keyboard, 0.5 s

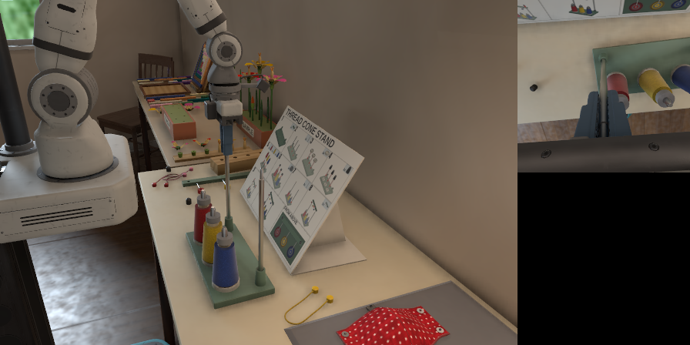R -72 339 879, 0 100 0, 33 0 -94, 9. Base. Camera 576, 0 41 91, 100 -1 0

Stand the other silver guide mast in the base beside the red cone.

> f13 x9
